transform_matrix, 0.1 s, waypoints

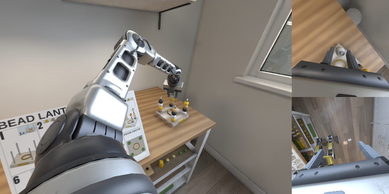R 305 -352 446, 0 0 -100, 0 -100 0, 110. L 539 550 117, 32 25 -91, 62 -79 0, 39. Base. Head 62 30. Camera 83 80 466, 41 77 -50, 88 -47 0
right matrix: 1.000 -0.001 0.000 0.305 -0.001 -1.000 -0.001 -0.352 0.000 0.001 -1.000 0.446; gripper: 0.110
left matrix: 0.719 0.618 0.318 0.539 0.565 -0.786 0.250 0.550 0.404 0.000 -0.915 0.117; gripper: 0.039
base: 0.000 0.000 0.000
head: 1.080 0.518

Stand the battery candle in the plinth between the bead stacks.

left matrix: 0.719 0.618 0.318 0.539 0.565 -0.786 0.250 0.550 0.405 0.000 -0.914 0.121
head: 1.078 0.519
